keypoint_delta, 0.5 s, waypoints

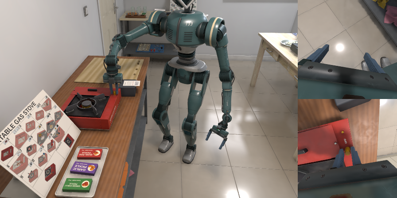R -221 711 1221, 0 100 -1, 100 0 -9, 22. L 461 1150 1221, -41 84 -34, -61 2 79, 110. Base. Camera 1618, 0 53 85, 100 1 0

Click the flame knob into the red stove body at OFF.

R500485500495500502504500501 L500500500 B500500500
